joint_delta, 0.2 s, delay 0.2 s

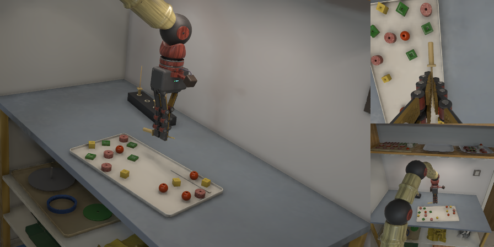R joints 0 32 18 76 -5 57 -105, 699 -15 92, -5 -7 -100, 95 31 -7, 2. Torso joints 29. Base. Camera 133 -1196 691, 43 81 -40, 90 -42 12

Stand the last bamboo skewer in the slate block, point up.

R391519496482328565647499 B500500500
